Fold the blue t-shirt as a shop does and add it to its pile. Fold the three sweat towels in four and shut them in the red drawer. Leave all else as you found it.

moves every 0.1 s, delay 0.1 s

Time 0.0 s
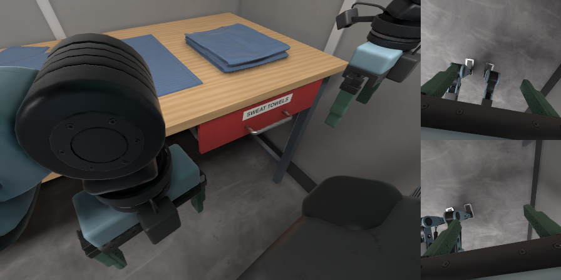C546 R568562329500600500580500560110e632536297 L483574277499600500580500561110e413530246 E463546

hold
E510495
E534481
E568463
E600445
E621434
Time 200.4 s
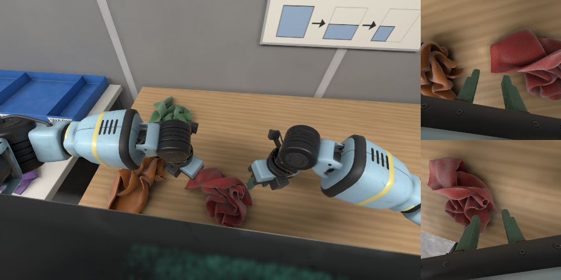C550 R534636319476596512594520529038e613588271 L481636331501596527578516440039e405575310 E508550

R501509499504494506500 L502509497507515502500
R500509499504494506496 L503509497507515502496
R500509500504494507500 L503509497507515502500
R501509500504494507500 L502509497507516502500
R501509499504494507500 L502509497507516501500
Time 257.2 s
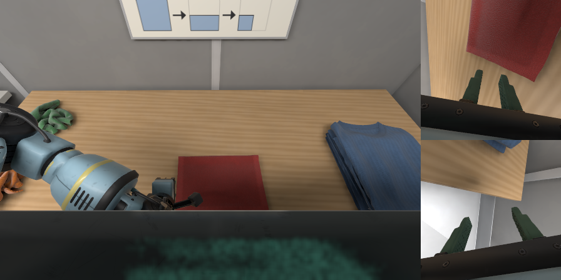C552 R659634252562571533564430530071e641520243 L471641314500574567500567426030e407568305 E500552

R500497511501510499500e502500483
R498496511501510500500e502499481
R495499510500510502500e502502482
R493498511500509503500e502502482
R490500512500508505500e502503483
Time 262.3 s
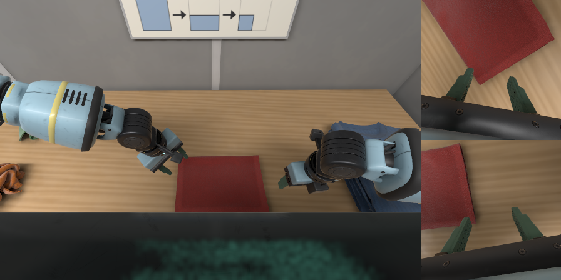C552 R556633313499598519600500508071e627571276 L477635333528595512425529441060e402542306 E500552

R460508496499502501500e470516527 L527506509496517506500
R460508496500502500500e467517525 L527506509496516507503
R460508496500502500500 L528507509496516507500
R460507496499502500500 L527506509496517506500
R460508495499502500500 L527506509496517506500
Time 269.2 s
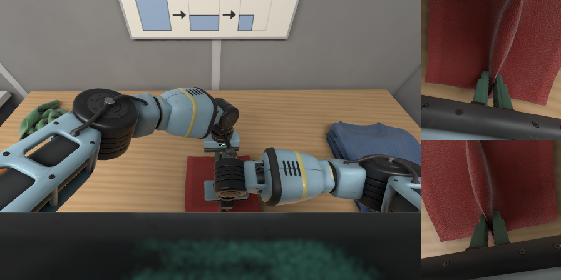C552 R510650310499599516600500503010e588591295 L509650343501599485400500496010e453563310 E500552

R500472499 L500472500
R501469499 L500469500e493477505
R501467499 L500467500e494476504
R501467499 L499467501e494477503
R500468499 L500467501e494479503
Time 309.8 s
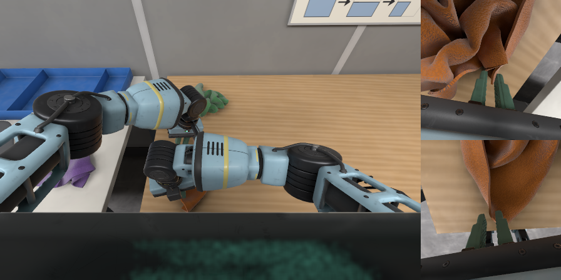C552 R477650311505600504598494521017e550589299 L472650358474596492408473473014e438566311 E500552

hold
R500504501 L497501500
R500507501 L494503500
R500508501 L494506500
R500508500 L496508499
R501509500 L497509499
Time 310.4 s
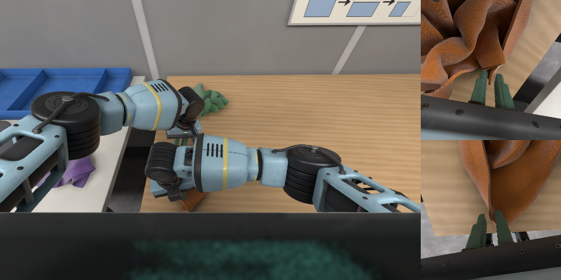C552 R477652312505600504598494520017e550590298 L470652358474596492408473473014e437568311 E500552

R501509500 L497509500
R501508501 L498509500
R500507501 L498509499
R500505500
L500502499500500500494
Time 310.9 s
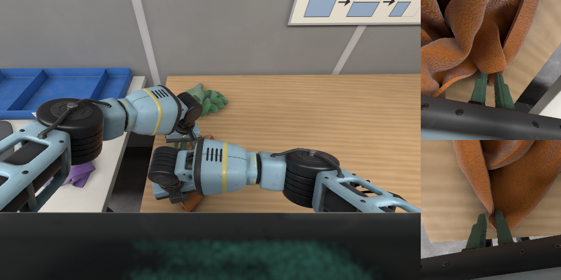C552 R477657312505600504598494521017e550592297 L469656358474596492408473473014e438570310 E500552

hold
L501502500500500500495
L502501501
hold
hold
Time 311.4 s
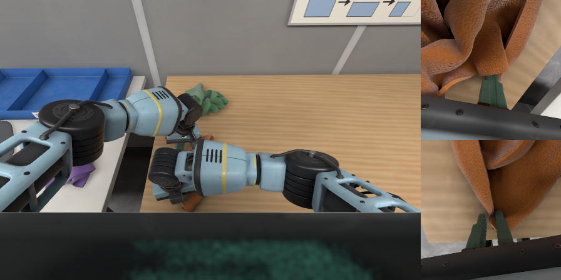C552 R477657312505600504598494521017e550592297 L470657358474596492408473473000e438571310 E500552

hold
hold
R500500500500500500497
R500500500500500500496
hold
R500500500500500500497
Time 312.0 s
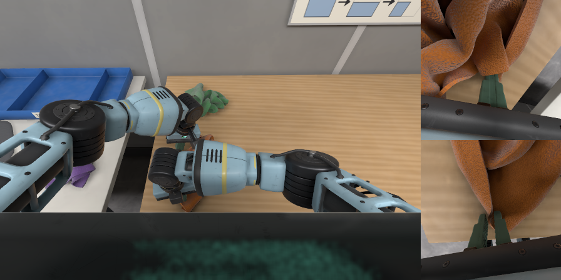C552 R477657312505600504598494521013e550592297 L470657358474596492408473473000e438571310 E500552

hold
R500500500500500500497
hold
R500500500500500500497
hold
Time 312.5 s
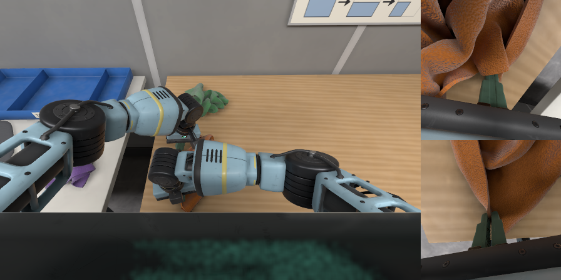C552 R477657312505600504598494521003e550592297 L470657358474596492408473473000e438571310 E500552

hold
hold
hold
R500500500500500500509
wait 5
L501497501
L502493501500500500512
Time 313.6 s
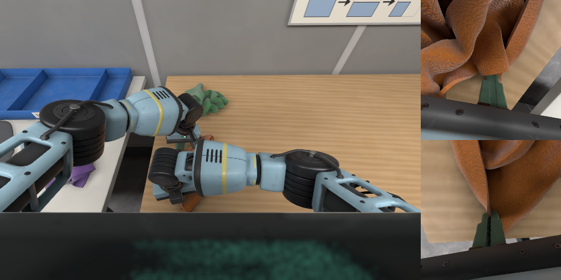C552 R477657312505600504598494521003e550592297 L470657358474596492408473473000e438570310 E500552

L503490501
L503488501500500500522
L503487501
L503489501
L502494501
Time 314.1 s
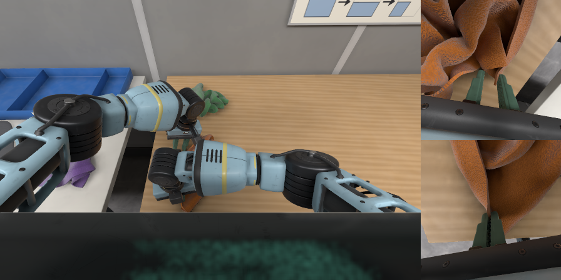C552 R477657312505600504598494521003e550592297 L471651358474596492408473473024e437567311 E500552

hold
L500499500
hold
L500500500
hold
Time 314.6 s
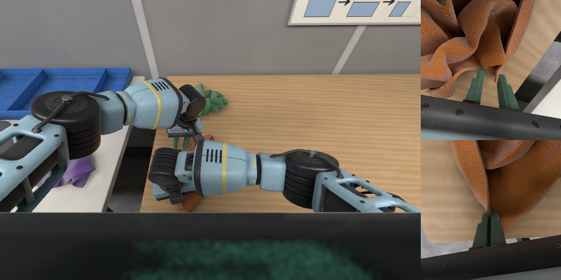C552 R477657312505600504598494521003e550592297 L472650358474596492408473473024e438567311 E500552

hold
hold
L501501500
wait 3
L499501500500500506500
L499501500499500511497
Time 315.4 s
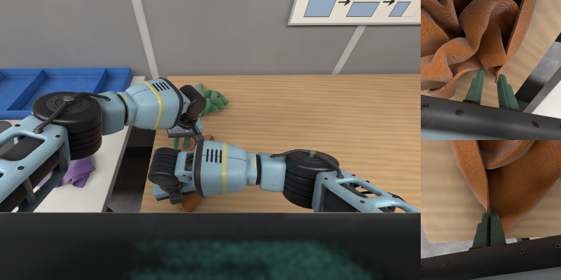C552 R477657312505600504598494521003e550592297 L472650358471595492409470473024e440567311 E500552

L500501499499501512500
L499501500499501513500
L499502500499500513500
L500501499499500512500
L500500500
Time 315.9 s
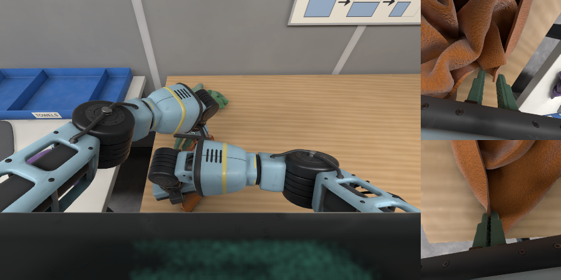C552 R477657312505600504598494521003e550592297 L471651358452587490417451474021e458572306 E500552

L500500500500500503497
L499500500500500501497
hold
hold
hold
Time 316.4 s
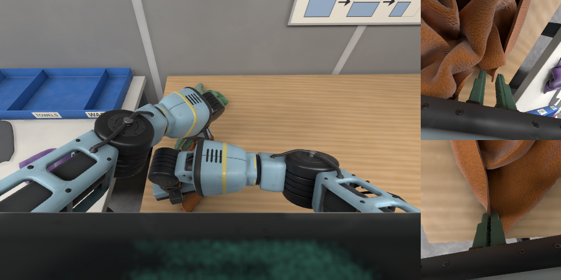C552 R477657312505600504598494521003e550592297 L471651358448585490419447474018e460573305 E500552

L496501500500500500504
L491502500
L490506499
L492509499
L494511499
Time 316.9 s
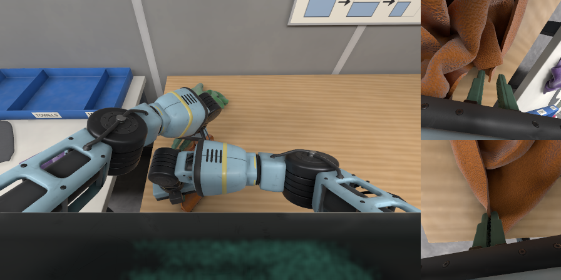C552 R477657312505600504598494521003e550592297 L468652358448585490419447474022e457574306 E500552

L494510499
L497507499
L498504499500500500493
hold
L498505499500500500491
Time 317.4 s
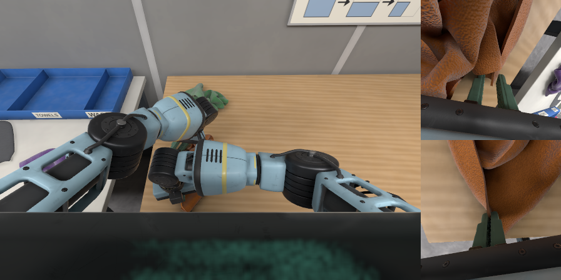C552 R477657312505600504598494521003e550592297 L466655358448585490419447474014e456575306 E500552

hold
L498502500500500500495
L498503500
L499503500
hold
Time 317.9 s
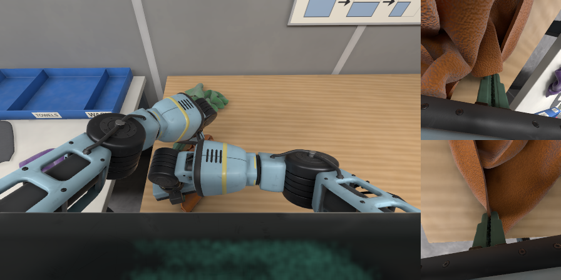C552 R477657312505600504598494521003e550592297 L466656358448585490419447474003e456576305 E500552

hold
hold
R500497501500499502500 L499500500500500497500
R501493502500499504500 L500496500500500493500e474486511
R502489502499498505500 L500492500501499488500e463480513
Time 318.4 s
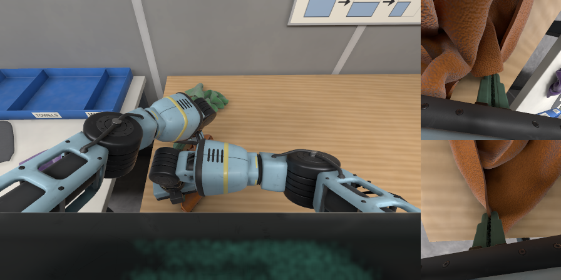C552 R477655312502600504598497522003e552592298 L466655357452587490417451474003e451573308 E500552

R503487502499498506500 L501488500501499485500e458479511
R503485503499497507500 L501484501500499484500
R504486502499497507500 L502486500500499484500
R504485503499497507500e518495505 L502485501501500484500
R504484504499497506500e517493505 L501484500501499484500
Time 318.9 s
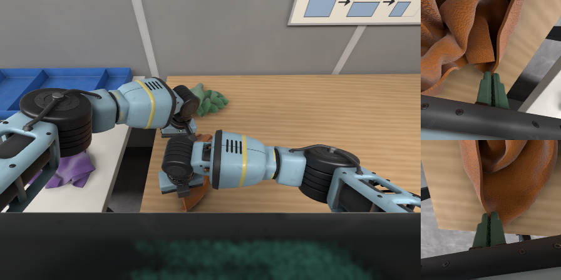C552 R479648313490599502596509526003e561590300 L466648358478597491407477473003e430564311 E500552

R507484505500493503500 L499483500501494488500
R511482507502489499500 L498481500502489492500
R514481510503486496500 L497481499503487494500
R515481511503486495500 L496480498503486495500
R515481511503486495500 L496481498503485495500
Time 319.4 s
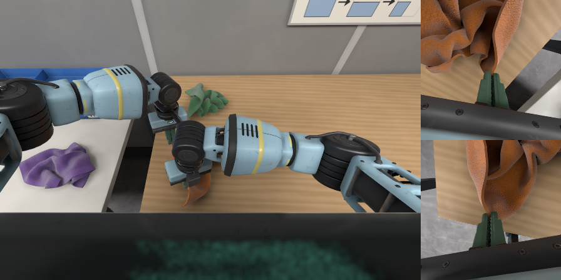C552 R485638318491600503589507545003e567583303 L465638357496600494411493455003e415559310 E500552

R515480511503485495500 L496481499503485495500
R516480512503485495500 L496480499503486495500e481487495
R516480511503486495500 L496480498503486495500
R515480511503486495500 L496480499503485495500
R514481511503486495500 L495482498502486496500
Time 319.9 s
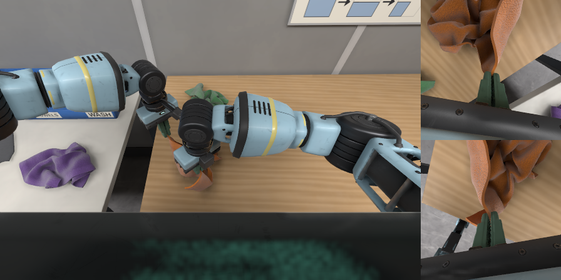C552 R494627324499600507573496568003e571574307 L463627357506600500427504432003e404553307 E500552

R512484510503488496500 L496484499502488496500
R509489506502492497500 L498488500501492497500
R505495503501496499500 L499494500500496499500
hold
R500500501500500500500
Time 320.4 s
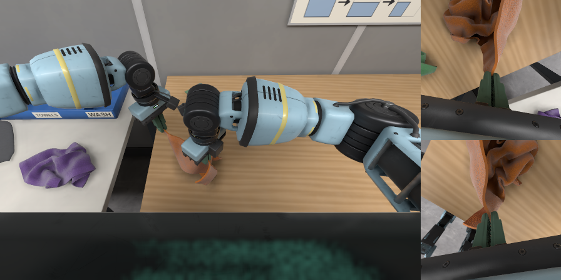C552 R498622327501599510564491577003e573569309 L462622356509600503436508424003e400551305 E500552

hold
hold
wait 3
R502500497
R505500495
R506500495
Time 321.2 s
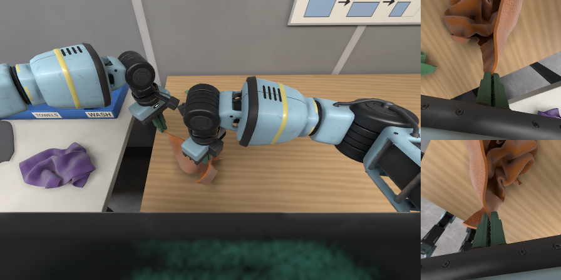C552 R498622326502599510564491577003e574569308 L462622356509600503436508424003e400551305 E500552

R506500495
R506500496
R506500496 L500500500501499500500
R504500497
hold
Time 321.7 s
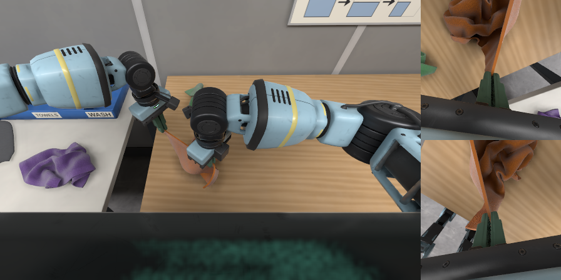C552 R501622324501599510564491577003e577570308 L462622356510599503436509423003e400551305 E500552

L498500501500500500500
hold
hold
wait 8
R501500499499500500509
hold
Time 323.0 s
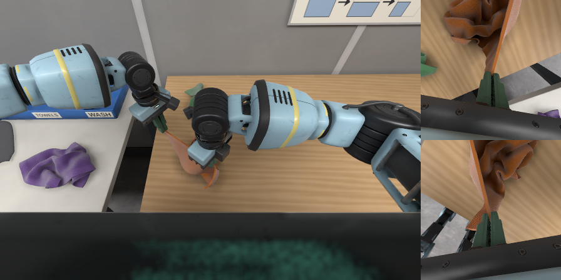C552 R501622324501599510564491577004e577570308 L462622356510599503436509424003e400551305 E500552

R502501498
R504501496500500499500
R505500495
R506500495
R507501495e506497500
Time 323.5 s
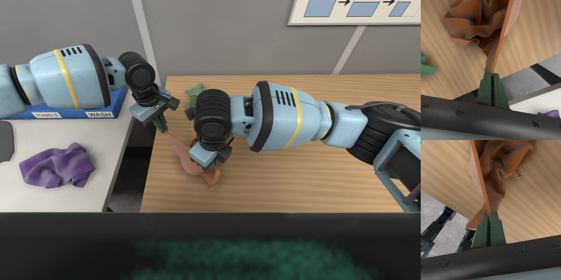C552 R503621323501599511564491577004e579570307 L463622356511599503436509424003e400551305 E500552

R506501495
R505500496 L496500503
hold
hold
hold
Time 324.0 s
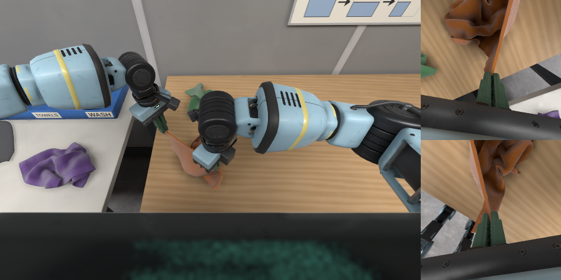C552 R504621322501599511564491577004e580569307 L463622356511599503436509424003e400551305 E500552

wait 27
R499501500498500500500 L496499503
R496501503497500500500
R493500505496500501500 L496498504
R491500507495500502500 L496496503501499501500
R491500509497499504500 L497492501501498501500
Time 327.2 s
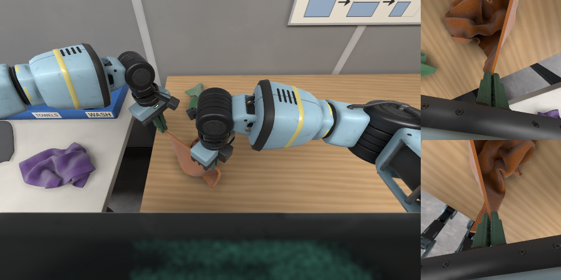C552 R502622323499600506564495577004e578569308 L462621356510599503436509424003e400550305 E500552

R492500509500497506500 L499489498502497502500
R495499509503495509500 L499483496503495503500
R498499508506494512500 L499478495504493504500
R499499508508493513500 L499475495504492504500e497481498
R499498508508493513500 L499475494504492504500
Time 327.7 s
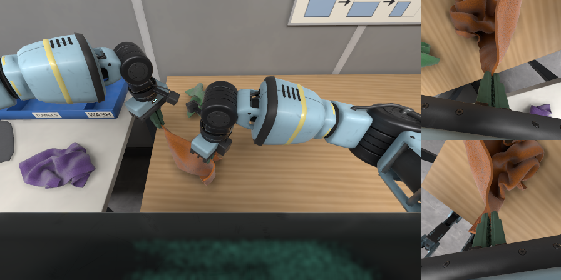C552 R499622328484598510558501582004e584572305 L461612355505599509443510419003e398544304 E500552

R498498508508493513500 L499475494504492504500
R498499508508493513500 L499476494504492504500
R499498508508493513500 L499475494504492504500
R498498507508493513500 L500476494504492504500
R496499507507493513500 L502478494503492505500
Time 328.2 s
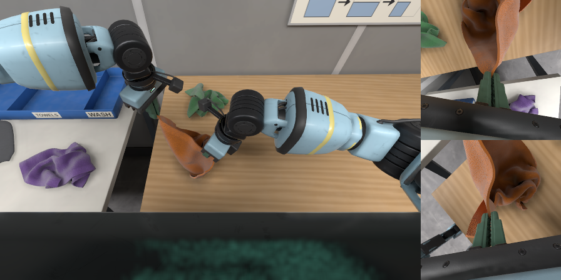C552 R498621333459589520546501589004e596576299 L460599352495598517455513412003e397536303 E500552

R494498507505493514500 L505480495502492505500
R493498508505493514500 L507481495502492505500e514483504
R493498508505493514500 L507480495502492506500
R493498508505493514500 L507480494501492506500
R494499507504493515500 L507481494501492506500
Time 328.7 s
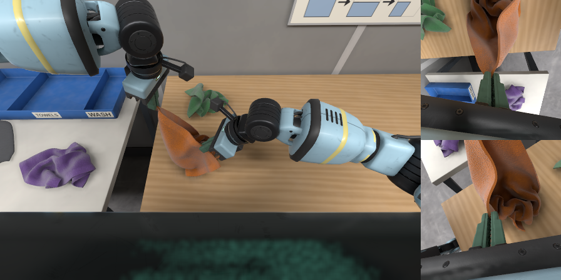C552 R494620337435573521533501594004e601582294 L463588349482596520467514407003e404527305 E500552

R493498507504493515500e506507493 L507481495502492506500
R493498507505494514500e504507494 L507481495502492506500
R494498507504494514500 L508483495501492505500
R494497507504493515500 L510484496501492505500
R493498507503493515500 L513487498501492506500
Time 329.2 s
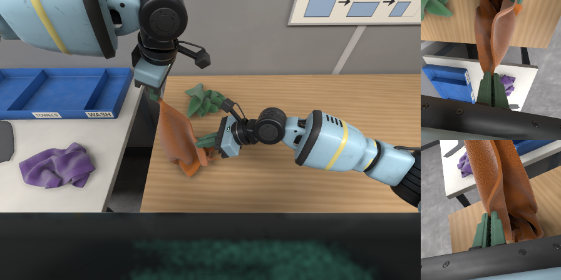C552 R491619340416551517520501598004e602587290 L468578346470593519480514403003e414521307 E500552

R492499507502493515500 L515490500501492506500e530485503
R492498506502493515500 L516491500501492506500e532480500
R493498505502493515500 L516490500501492506500e533480498
R493497505502493515500 L516490500501492506500e534483497
R493498506502493515500 L515491500500493505500e533485496
